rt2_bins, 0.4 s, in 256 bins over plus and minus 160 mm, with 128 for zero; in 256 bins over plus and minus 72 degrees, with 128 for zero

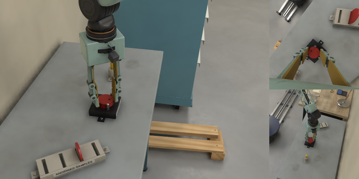R 867 -468 63, 0 0 -100, 83 55 0, 56. Camera 646 270 700, 12 -78 -62, -99 -17 1

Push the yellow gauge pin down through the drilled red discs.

0 128 128 132 128 128 128 152
